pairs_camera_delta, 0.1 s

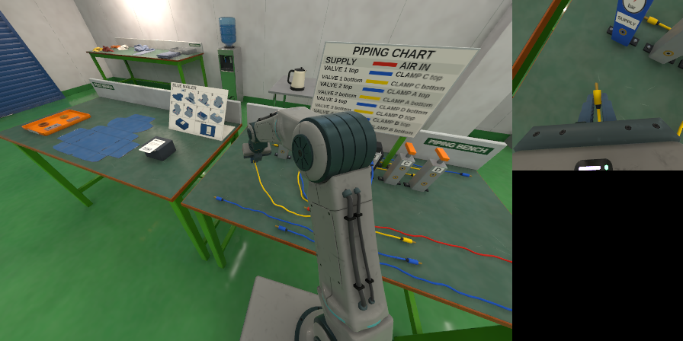R -8 -49 793, -9 38 92, 98 -14 15, 13. Base. Camera 607, 0 -73 -69

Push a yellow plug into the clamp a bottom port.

position x=+52 y=-16 z=+20 rotation rx=+0.0 ry=+13.1 rz=+11.6 grip=-13 | base forward=+0 left=+0 turn_left=+0.0
